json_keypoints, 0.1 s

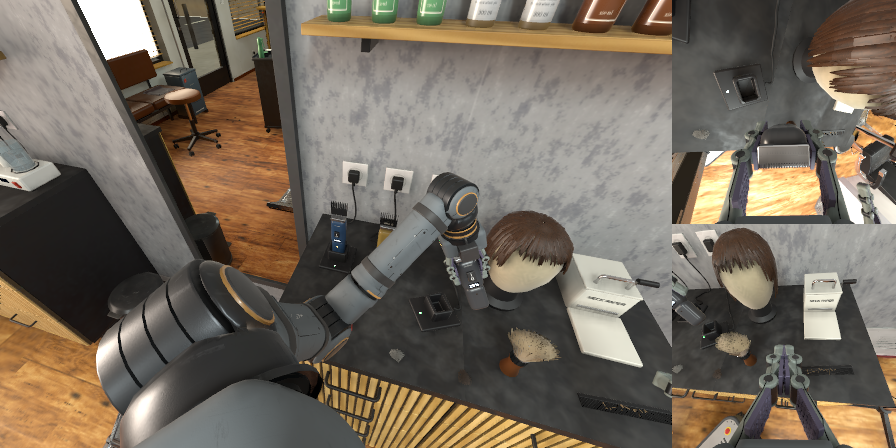R 620 -105 224, 55 60 -58, 67 -73 -12, 0. L 562 216 209, 32 -25 -91, 77 -50 41, 43. Camera 103 69 710, 42 60 -68, 82 -58 0
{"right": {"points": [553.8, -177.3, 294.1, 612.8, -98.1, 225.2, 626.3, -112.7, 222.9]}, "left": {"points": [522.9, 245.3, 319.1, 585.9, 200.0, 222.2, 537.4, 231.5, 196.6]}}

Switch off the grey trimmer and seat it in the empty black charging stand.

{"right": {"points": [576.7, -151.3, 328.1, 612.2, -61.2, 256.5, 627.1, -73.5, 251.2]}, "left": {"points": [557.1, 199.7, 340.9, 617.5, 147.0, 247.7, 571.5, 162.4, 224.7]}}
